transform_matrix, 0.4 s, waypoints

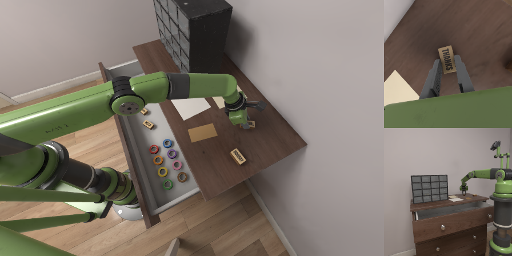R 406 -578 173, 9 -54 -84, -99 -17 0, 28. Camera 60 -460 698, 43 15 -89, 32 -95 0
matrix: 0.139 -0.986 0.089 0.406 -0.827 -0.165 -0.538 -0.578 0.545 0.001 -0.839 0.173; gripper: 0.028

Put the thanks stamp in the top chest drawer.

matrix: 0.139 -0.986 0.089 0.405 -0.841 -0.165 -0.514 -0.573 0.522 -0.003 -0.853 0.184; gripper: 0.000
